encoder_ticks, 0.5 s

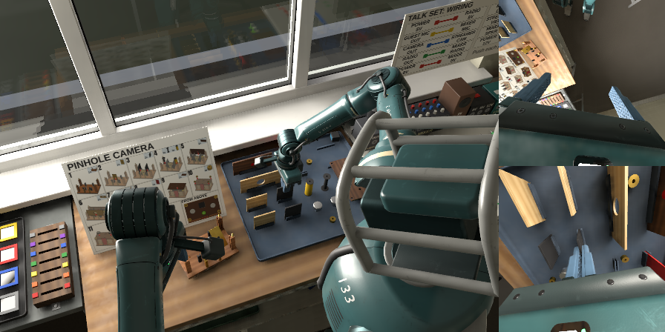R joints 65 83 -104 103 -103 53 -11, 325 -454 77, 1 0 -100, 58 -82 0, 3. L joints 121 35 -79 93 -60 115 -112, 390 146 566, 0 0 -100, 0 100 0, 110. Torso joints 501. Base. Camera 171 393 1226, 19 -60 -77, -96 -28 -2
2791,2996,862,3217,871,2646,1922,3,3430,2441,1147,3111,1368,3357,778,110,501,0,0,2048

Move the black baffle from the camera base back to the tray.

2779,2986,858,3205,865,2628,1926,0,3430,2441,1147,3111,1368,3357,778,110,501,0,0,2048
